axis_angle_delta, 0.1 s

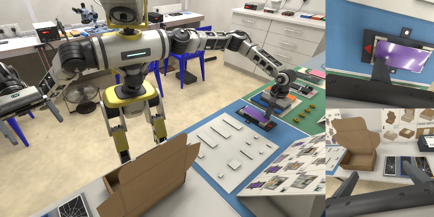R 287 -358 250, 78 36 -52, 45 -89 5, 110. L 377 558 38, 0 0 -100, -99 -17 0, 0. Base. Camera 766 -195 609, -71 33 -62, 42 91 0

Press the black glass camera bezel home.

right position: 0.0 0.0 0.0
left position: 0.0 0.0 0.7
base: 0.0 0.0 0.0
